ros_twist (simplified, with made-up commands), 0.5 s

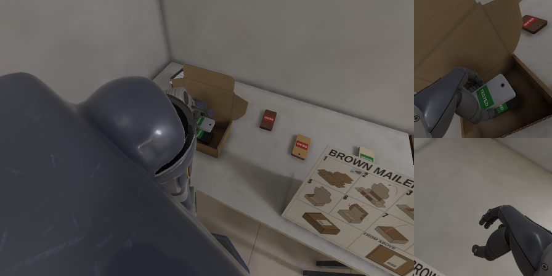R 498 -62 391, 67 66 -34, 24 24 94, 47, tips 15 16 125, 24 77 125, 6 77 125, -10 40 66, -22 39 60. L 322 483 111, 0 0 -100, -86 -52 0, 52, tips 15 -13 124, 21 -80 125, 4 -80 125, -13 -80 122, -27 -75 109. Base. Head 56 55. Camera 73 60 688, 32 47 -82, 82 -57 0

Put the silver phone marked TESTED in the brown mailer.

right_twist: {linear: {x: 0.000, y: 0.000, z: 0.000}, angular: {x: 0.00, y: 0.00, z: 0.00}}
right_gripper: {position: 0.047}
right_thumb: {thumb_x: 0.000, thumb_y: 0.000, thumb_z: 0.000}
right_index: {index_x: 0.000, index_y: 0.000, index_z: 0.000}
right_middle: {middle_x: 0.000, middle_y: 0.000, middle_z: 0.000}
right_ring: {ring_x: 0.000, ring_y: 0.000, ring_z: 0.000}
right_little: {little_x: 0.000, little_y: 0.000, little_z: 0.000}
left_twist: {linear: {x: -0.001, y: -0.001, z: -0.140}, angular: {x: 0.00, y: 0.00, z: 0.00}}
left_gripper: {position: 0.038}
left_thumb: {thumb_x: 0.000, thumb_y: 0.000, thumb_z: 0.000}
left_index: {index_x: 0.000, index_y: 0.000, index_z: 0.000}
left_middle: {middle_x: 0.000, middle_y: 0.000, middle_z: 0.000}
left_ring: {ring_x: 0.000, ring_y: 0.000, ring_z: 0.000}
left_little: {little_x: 0.000, little_y: 0.000, little_z: 0.000}
cmd_vel: {linear: {x: 0.000, y: 0.000}, angular: {z: 0.000}}
head: {pan: 0.00, tilt: 0.00}
